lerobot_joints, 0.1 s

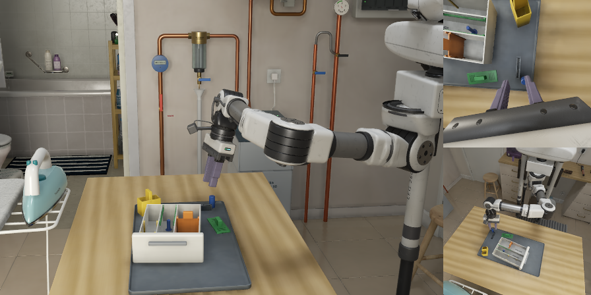R joints -27 99 86 111 94 93 81, 700 -209 92, 24 6 -97, 28 -96 1, 32. Torso joints 575. Camera 850 1208 604, -12 -95 -28, -99 12 1
{"j1.pos": -27.3, "j2.pos": 99.4, "j3.pos": 85.5, "j4.pos": 110.5, "j5.pos": 94.1, "j6.pos": 92.6, "j7.pos": 80.5, "grip.pos": 29, "t1.pos": 574.8}

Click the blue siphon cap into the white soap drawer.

{"j1.pos": -24.3, "j2.pos": 97.7, "j3.pos": 88.1, "j4.pos": 109.3, "j5.pos": 94.7, "j6.pos": 92.2, "j7.pos": 75.2, "grip.pos": 29, "t1.pos": 574.9}
